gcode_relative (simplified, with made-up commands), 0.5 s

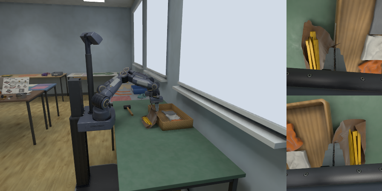R 555 -137 167, 8 0 -100, -100 -1 -8, 2. L 553 73 178, 9 0 -100, 100 1 9, 2. Base. Camera 144 -1588 688, 19 95 -25, 98 -19 0

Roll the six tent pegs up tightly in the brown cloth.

T1 G91 G1 X0.1 Y-0.1 Z20.0 A-0.1 B-0.5 C0.0 S0.0
T2 G91 G1 X0.7 Y0.1 Z18.5 A0.5 B-0.4 C0.0 S0.0
